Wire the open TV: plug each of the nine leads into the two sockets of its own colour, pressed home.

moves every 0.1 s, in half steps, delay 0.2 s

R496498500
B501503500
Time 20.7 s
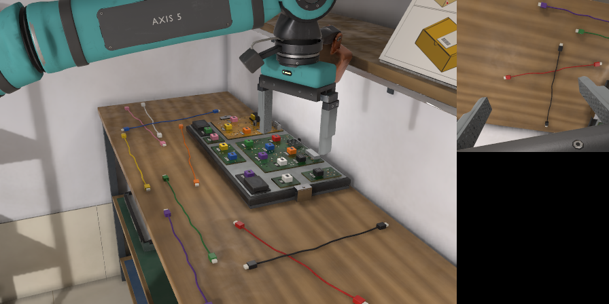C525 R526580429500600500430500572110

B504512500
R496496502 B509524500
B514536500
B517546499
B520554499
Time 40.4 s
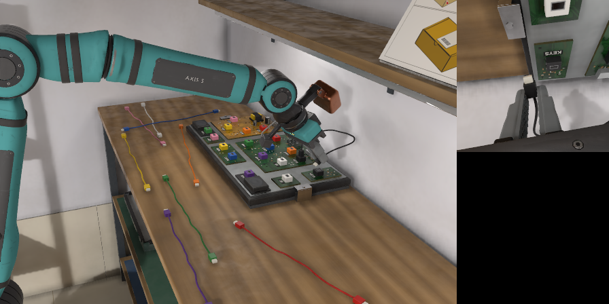C525 R560633528560577522459506591013

R525532529511506491500
R507528512
hold
hold
R498500500
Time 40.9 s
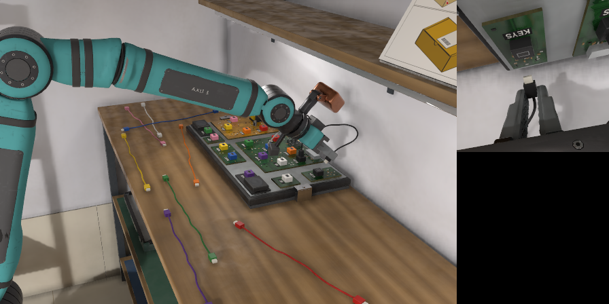C525 R566637536570567526464500593013

hold
hold
R496508500500500500507
R492520500
R492524500
R492520500
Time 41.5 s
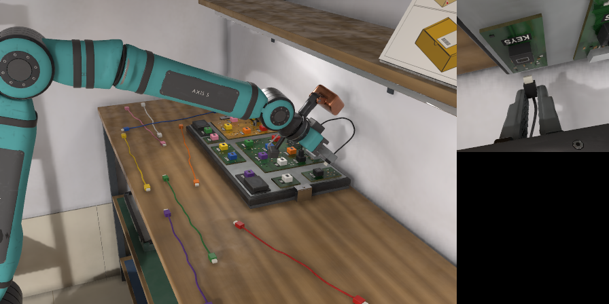C525 R566639536569567526464500593013

R488508497
R482500493
R480492493
R478488491
R476490491500500502507
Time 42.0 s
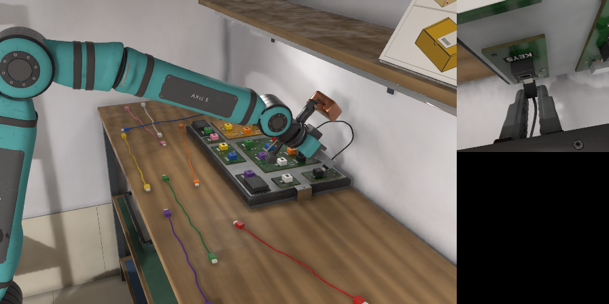C525 R564642536570567527464500593014

R474490491
R482484493
R486478495
R482478493
R476484491
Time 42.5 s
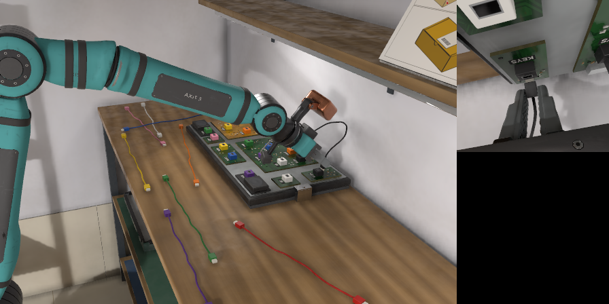C525 R562640534569567527464500593014

R478494493
hold
R492504498
R496508500
R498508500
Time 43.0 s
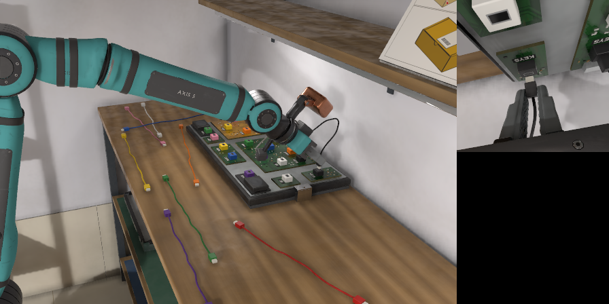C525 R558639533569567527464500593013

R498504500
hold
hold
R498502500498500508490
R500506500493500514500
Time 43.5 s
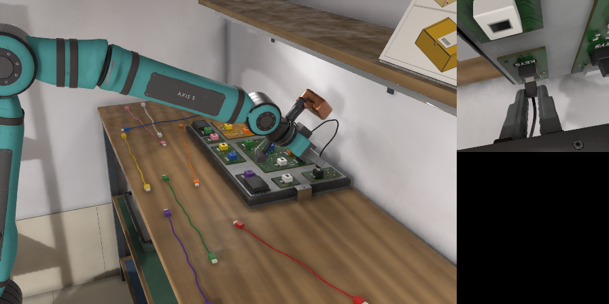C525 R558640533569567527464500593013

R500514500493500516500
R498522500
R496522500500500498500
R496522500505500486500
R494516500509500476500
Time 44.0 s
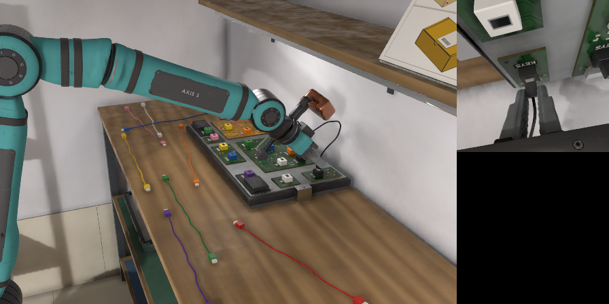C525 R559641533565572525464500593013

R494514500509498476500
R496512500502498494500
R498508500495500512500
R500508500493500518500
hold
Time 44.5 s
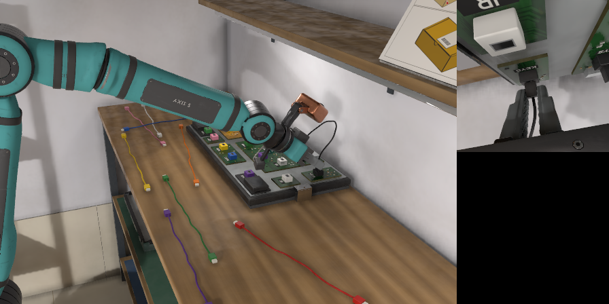C525 R558641533573562528464500593013

hold
hold
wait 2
R498502500498500504517
R498498500
hold
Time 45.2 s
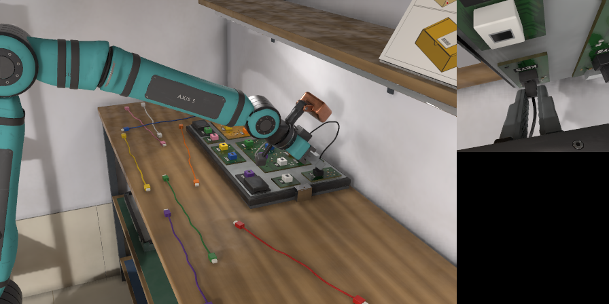C525 R558641533570567527464500593013

R494488500500500500500
R478470493502500496500
R461448486502500494500
R441424477502500492500
R427412470504502492500
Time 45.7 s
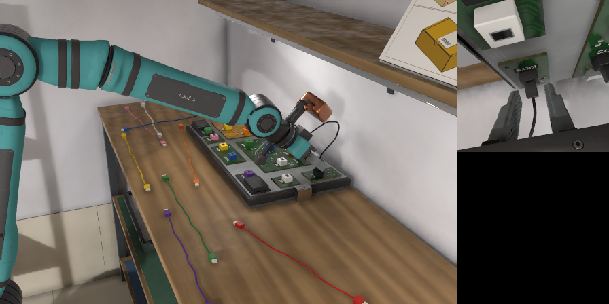C525 R556639532569567527464500593030

R418412464510510505500
R412420455517520523500
R413450445522530543500
R417480436523538557500
R428514428523542567500
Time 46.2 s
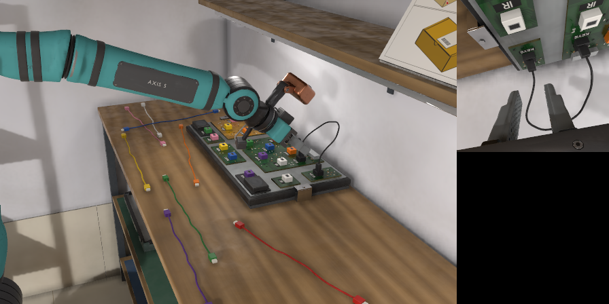C525 R543625526569568527470493595030

R438534423520546571500
R446542421518548573500
R448544417516550573500
R448538415514550573500
R447532411512552571500
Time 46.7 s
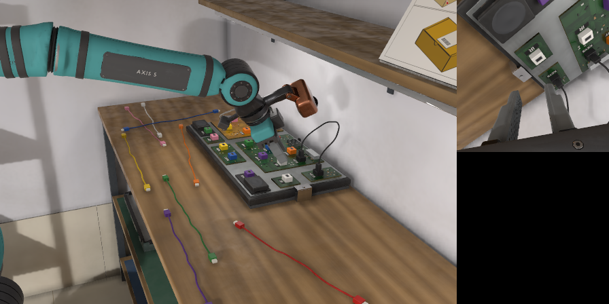C525 R530628512541588523506472596030

R445530407510552571500
R445526405510552571500
R445526403508548569500
R447528405507544562500
R450530413505538554500
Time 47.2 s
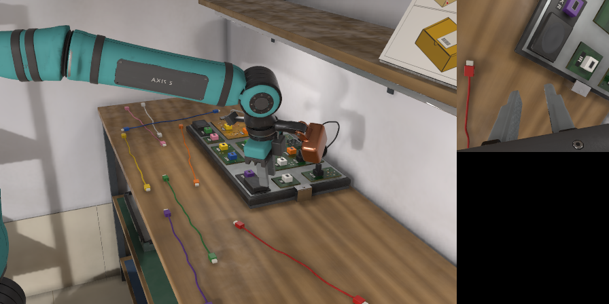C525 R520635495504597524551477583030

R454534426504532548500
R461540450502522538500
R469540472500514530500
R479532489
hold
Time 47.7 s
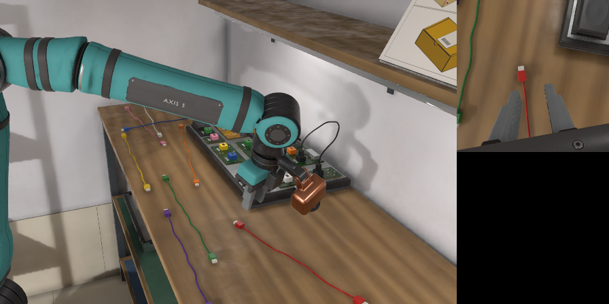C525 R511642481478593530573495568030

hold
hold
hold
R494518506500506502500
R487538511500510502500
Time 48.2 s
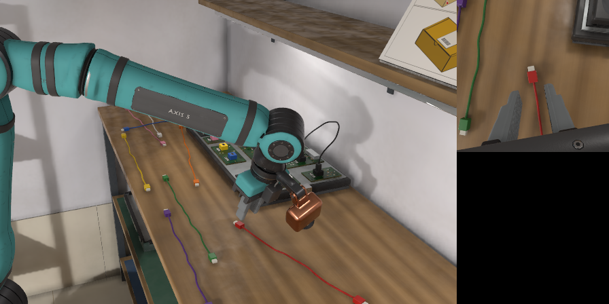C525 R509645480473591530575500567030

R485550515502510502500
R485546515
R487536511
R489526509
R492514506
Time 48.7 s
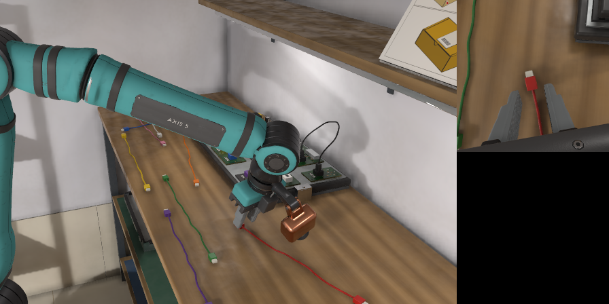C525 R507654482473591532578500563030

hold
hold
hold
R498498500498500498470
hold
hold
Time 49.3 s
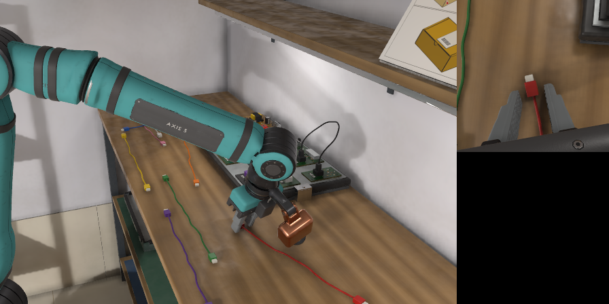C525 R507655483474591532578500563024

R498498500500500500500
hold
hold
R494472506500500494500
R485446515497496486500
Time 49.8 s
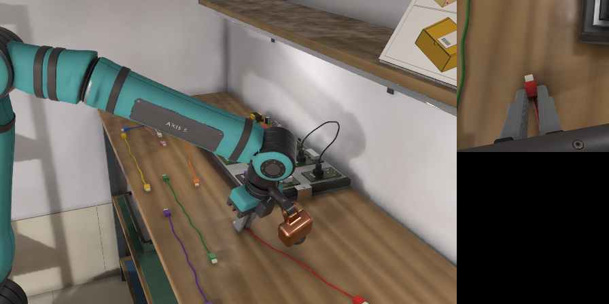C525 R507655483474591532578500563013

R468424538493488474500
R453418566488480465500
R457426596484470459500
R474434617480462455500
R499446630479458451500
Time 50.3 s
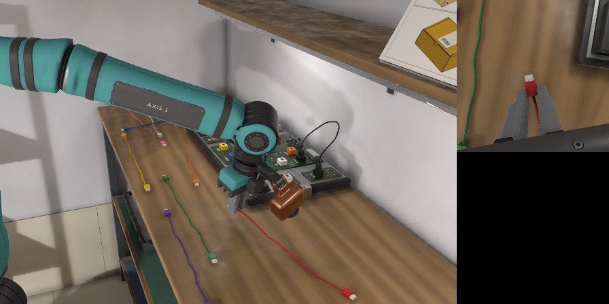C525 R501644491487596525571492570013

R523454637479456447500
R539462640481456445500
R551466641481456445500
R559468641483456443500
R565470644485454443500
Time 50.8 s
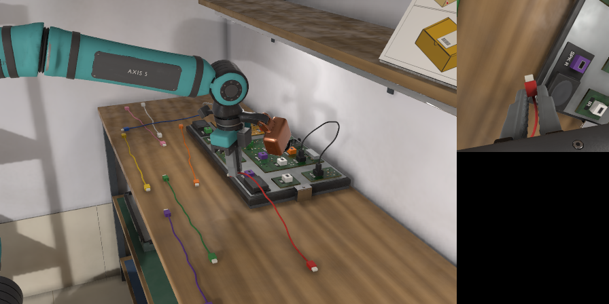C525 R507634520519598509540484590013

R569472644485454443500
R571474646487454443500
R570476648489454445500
R570476650491454447500
R568480654491456449500
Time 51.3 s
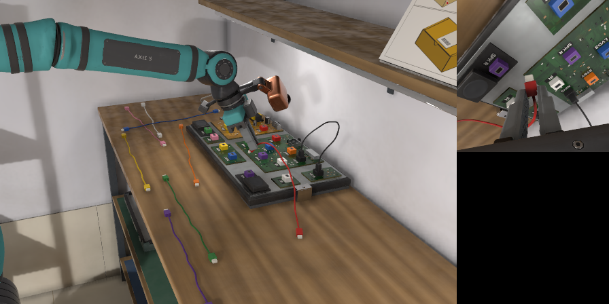C525 R519630545548587509508486599013

R566484658492456454500
R558494657494458460500
R550502653496462466500
R539516634495468474500
R530530614495474482500
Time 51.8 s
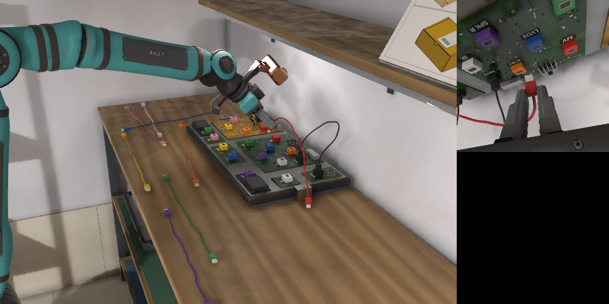C525 R532628575567571521477494597013

R518542577495482490500
R510548545496488496500
R503538518
hold
hold
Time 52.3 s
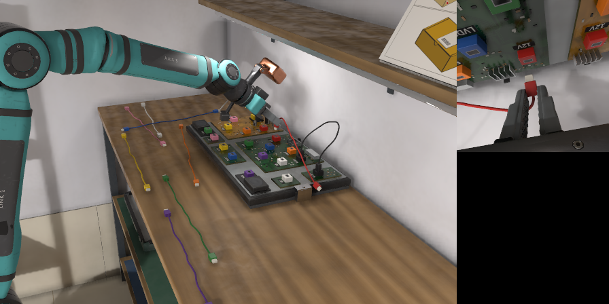C525 R536635591570566527464499593013

hold
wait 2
R500498500498500500500
hold
R498502500500500500507
R498510498500500500500
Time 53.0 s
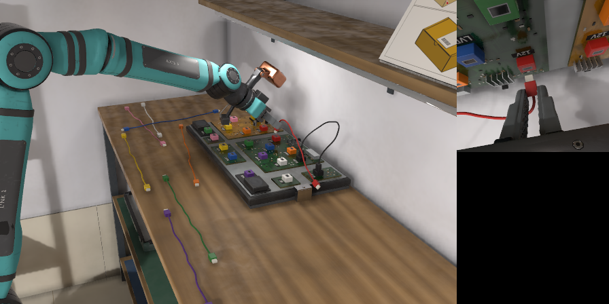C525 R536636591569567527464500593013

R498516498
R500514498
R502510500
R506504502
R506502502
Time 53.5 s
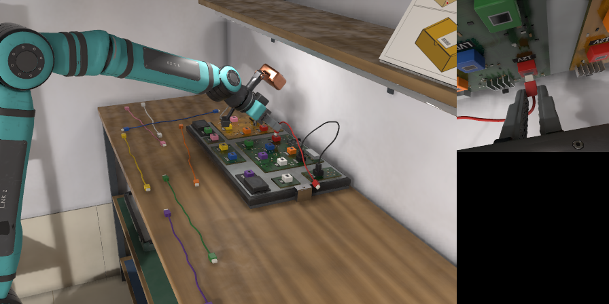C525 R536639591569567527464500593013

R502502500500500500507
R496502498
R488502495
R482502493
hold
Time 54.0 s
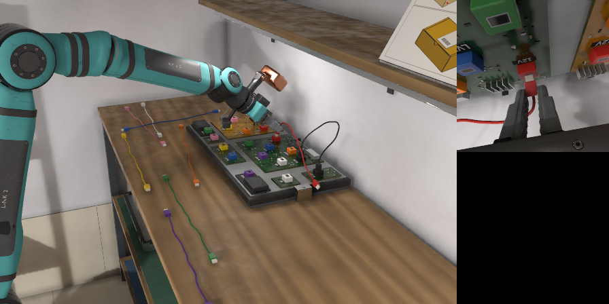C525 R537639591570567527464500593013

hold
hold
hold
hold
hold
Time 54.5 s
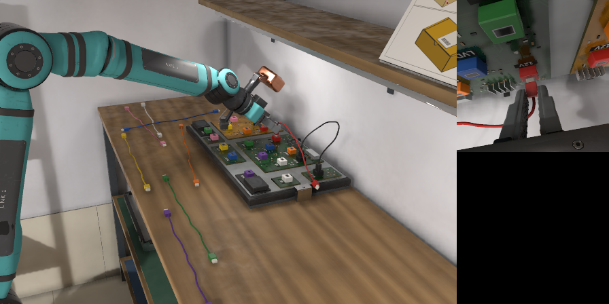C525 R535640590570566527464500593013

hold
hold
R498502500495500510490
R500506500493500516500
R500512500493500518500
